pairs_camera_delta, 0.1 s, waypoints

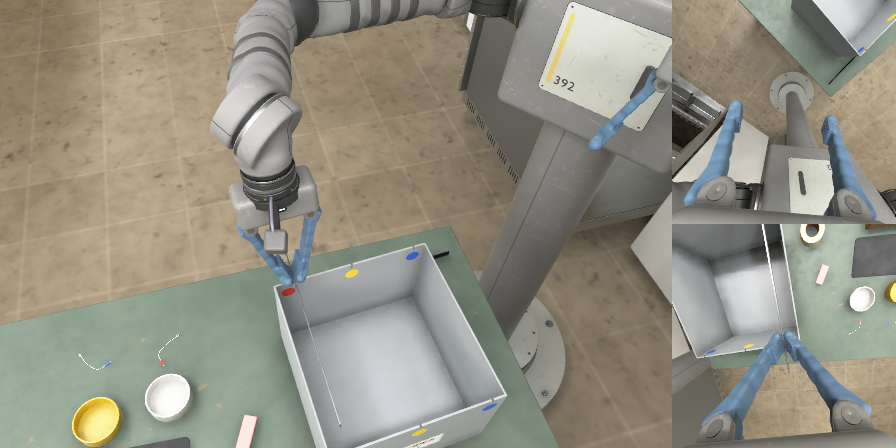R -61 66 771, 9 71 70, -95 27 -14, 0. L 385 -70 673, -1 60 80, -75 -54 39, 124. Camera 894, 1 -60 -80

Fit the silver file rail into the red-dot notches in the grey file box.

R: position x=+2 y=+26 z=+5 rotation rx=+0.1 ry=-2.9 rz=+0.6 grip=-1 | L: position x=+0 y=+0 z=+0 rotation rx=+0.0 ry=-0.1 rz=+0.1
